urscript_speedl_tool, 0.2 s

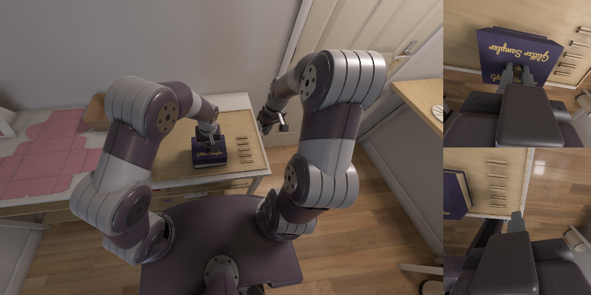R 190 566 423, 0 100 0, 92 0 40, 0. L -58 615 382, -4 100 6, 99 4 11, 21. Base. Camera 746, 0 86 52, 100 0 0

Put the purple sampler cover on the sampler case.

speedl(in_tool([0.000, 0.000, 0.000, 0.00, 0.00, 0.00]), a=5) # right
rq_move(254) # right
speedl(in_tool([-0.006, 0.003, 0.021, 0.00, 0.00, 0.00]), a=5) # left
rq_move(220) # left
set_base([0.000, 0.000, 0.00])
